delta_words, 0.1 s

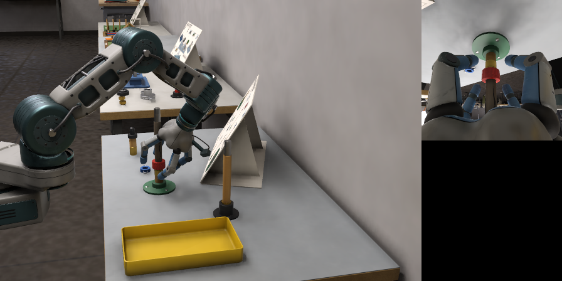R -147 557 1312, -49 84 24, -84 -39 -38, 80, tips 0 -49 158, 49 0 157, 0 49 157, -50 0 157. Base. Camera 642, 0 35 94, 100 -1 0

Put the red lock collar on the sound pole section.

R left 1 down 1 cw 4 close 1t500501500i499500500m500499500r500500500 B500500500
